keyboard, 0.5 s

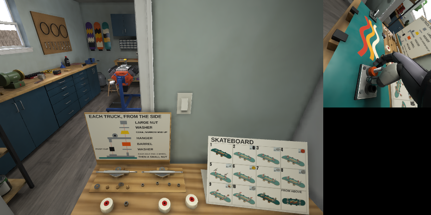R 226 587 210, -1 100 -1, -86 -1 51, 35, tips 13 15 104, 20 63 105, 5 63 105, -9 34 54. Base. Head 0 25. Camera 675, 0 43 90, 100 0 0

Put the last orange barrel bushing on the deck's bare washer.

> d11 r55 w2 e2 x1 ring 0 0 1
